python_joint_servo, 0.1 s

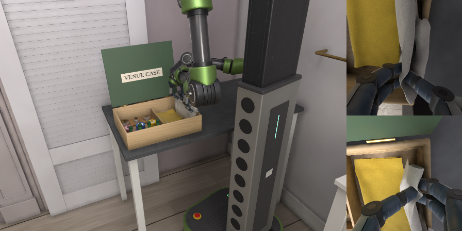R joints -34 -1 97 25 -63 129, 433 52 108, 11 -3 -99, -22 -98 0, 0, tips 0 11 138, 12 20 145, -12 20 145. L joints -22 -26 118 39 -84 98, 274 69 109, 4 -1 -100, -21 -98 0, 0, tips 0 5 146, 12 -5 147, -12 -5 148. Torso joints 768. Base. Camera -668 861 715, 72 -51 -46, -60 -80 -4
right.servo_j([-0.593, -0.016, 1.686, 0.434, -1.108, 2.257])
right.gripper.move(0.000)
right.move_thumb(0.000, 0.011, 0.138)
right.move_index(0.012, 0.020, 0.145)
right.move_middle(-0.012, 0.020, 0.145)
left.servo_j([-0.391, -0.449, 2.063, 0.679, -1.458, 1.705])
left.gripper.move(0.000)
left.move_thumb(0.000, 0.005, 0.146)
left.move_index(0.012, -0.005, 0.147)
left.move_middle(-0.012, -0.005, 0.148)
torso.move(0.768)
base.move(0.000, 0.000, 0.000)

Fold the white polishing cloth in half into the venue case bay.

right.servo_j([-0.624, 0.006, 1.613, 0.420, -1.037, 2.258])
right.move_thumb(0.000, 0.024, 0.127)
right.move_index(0.012, 0.002, 0.138)
right.move_middle(-0.012, 0.001, 0.138)
left.servo_j([-0.324, -0.456, 2.019, 0.690, -1.456, 1.616])
left.move_thumb(0.000, -0.027, 0.124)
left.move_index(0.012, 0.019, 0.132)
left.move_middle(-0.012, 0.022, 0.131)
